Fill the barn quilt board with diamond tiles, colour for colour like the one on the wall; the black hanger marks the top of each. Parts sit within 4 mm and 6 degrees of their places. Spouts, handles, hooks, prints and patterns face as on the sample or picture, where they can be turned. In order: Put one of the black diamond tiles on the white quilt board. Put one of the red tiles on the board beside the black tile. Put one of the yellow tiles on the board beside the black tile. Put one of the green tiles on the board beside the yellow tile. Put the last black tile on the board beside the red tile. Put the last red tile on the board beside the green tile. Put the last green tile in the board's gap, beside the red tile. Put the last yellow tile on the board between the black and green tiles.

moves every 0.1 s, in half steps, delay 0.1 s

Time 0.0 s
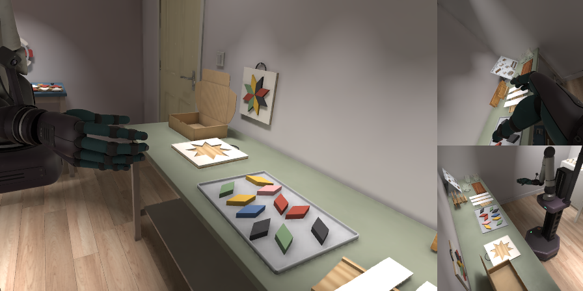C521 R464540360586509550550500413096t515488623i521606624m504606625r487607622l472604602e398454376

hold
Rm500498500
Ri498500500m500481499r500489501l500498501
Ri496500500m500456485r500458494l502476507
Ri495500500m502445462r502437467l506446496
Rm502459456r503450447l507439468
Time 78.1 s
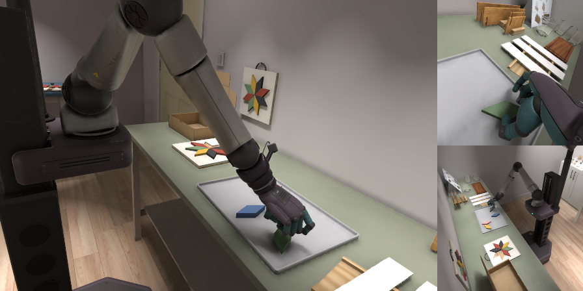C521 R550610392517596522581499441032t516514608i516580609m506544575r490541566l478539559e470491372

hold
R495510503500504500500
R494522505500506500500
R492536506500508500500
R494540507
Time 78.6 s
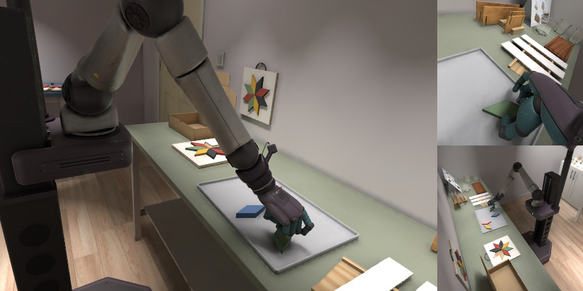C521 R550611393517596522580499440032t516514608i516580609m506544575r490541566l478539559e471492372

R494538505501506498500
R497530503
R498518501
R498508501500500500500
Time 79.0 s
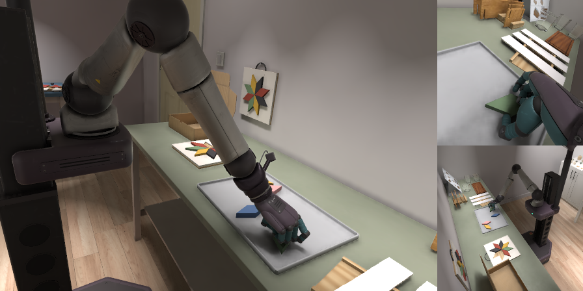C521 R549617394518596521578499438032t516514608i516580609m506544575r490541566l478539559e473498369

hold
Rt501504498i501495499
Rt501505498
R498498499
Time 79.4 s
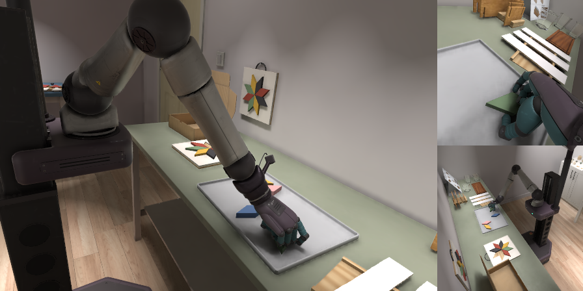C521 R549619394518596521578499438031t516515608i516579609m506544575r490541566l478539559e474499369

Rt500505500i500495500
Rt500504500i500495500
Rt500499500i500499500
Rt500503499i500496498m500500499r500500499l501500499
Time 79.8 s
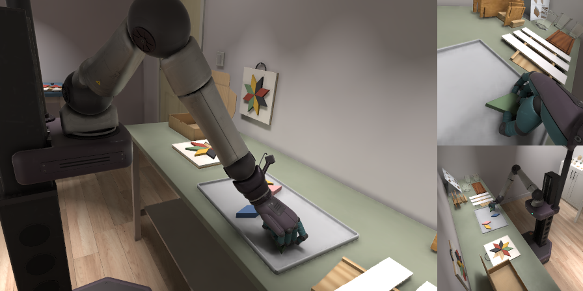C521 R549619394518596521578499438024t516520607i516573608m506544575r490541566l478539559e473499369

Rt500508498i501492497m500500497r500500497l501500497
R498494501t501511497i502490496e497500497
R498472501m500500497r500500497e490480505
R496446507500498500500t501512497i502488496m500500497r500500497l500500498e480454517
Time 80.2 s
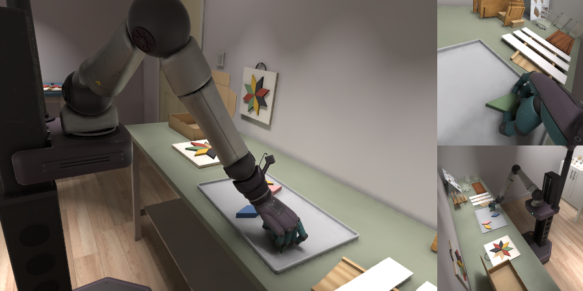C521 R549619394518596521578499438023t516520606i517572607m506544572r490541563l479539557e473499369

R489418532500496500500m500500497l501500498e475426536
R478408562500492500500m500500497r500500497l501501498
R465420598500490500500m500500497l500501498
R455444620500490500500m500500497r500501497l500500498
